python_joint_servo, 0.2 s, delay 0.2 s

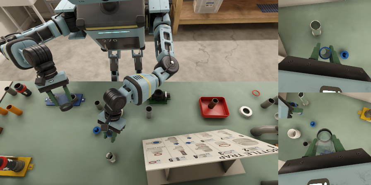R joints 127 49 -76 111 -101 85 -146, 570 -204 187, 46 15 -88, 45 -89 8, 48. L joints 108 7 -66 66 -127 75 26, 705 -9 71, 47 -24 -85, -46 -89 0, 29. Torso joints 325. Base. Camera 885 160 738, -53 -4 -85, 1 100 -5
right.servo_j([2.216, 0.857, -1.318, 1.935, -1.759, 1.483, -2.556])
right.gripper.move(0.048)
left.servo_j([1.889, 0.125, -1.153, 1.157, -2.210, 1.302, 0.456])
left.gripper.move(0.029)
torso.move(0.325)
base.move(0.000, 0.000, 0.000)

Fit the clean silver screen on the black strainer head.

right.gripper.move(0.037)
left.servo_j([1.908, 0.237, -1.121, 1.480, -2.161, 1.457, 0.559])
left.gripper.move(0.023)
